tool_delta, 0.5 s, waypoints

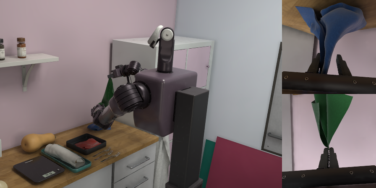R -166 429 1860, -70 40 59, -64 0 -77, 2. L -241 721 1982, -13 41 90, -99 0 -14, 38. Base. Camera 1708, 2 27 96, 100 -6 0

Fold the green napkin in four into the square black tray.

R500500500500500500501 L501500500500500500513 B500500500
